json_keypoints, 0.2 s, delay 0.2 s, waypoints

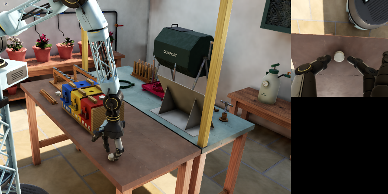R 113 -581 42, 1 1 -100, 61 80 2, 48, tips 0 -37 176, 30 124 157, 0 34 178, -30 124 157. Base. Camera -967 -970 832, 90 20 -40, 25 -97 7
{"arm": {"points": [111.2, -582.8, 162.1, 92.1, -608.5, 41.6, 133.3, -554.2, 42.8], "thumb": [0.0, -37.2, 175.9], "index": [30.3, 124.5, 157.0], "middle": [0.0, 34.3, 177.9], "ring": [-30.3, 124.4, 156.8]}, "base": [0.0, 0.0, 0.000]}

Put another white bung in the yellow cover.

{"arm": {"points": [111.9, -582.2, 149.8, 92.6, -608.3, 29.2, 134.2, -553.5, 30.4], "thumb": [0.0, -38.1, 176.4], "index": [30.3, 123.2, 158.3], "middle": [0.0, 34.5, 177.8], "ring": [-30.3, 124.0, 157.2]}, "base": [0.2, 0.0, 0.001]}
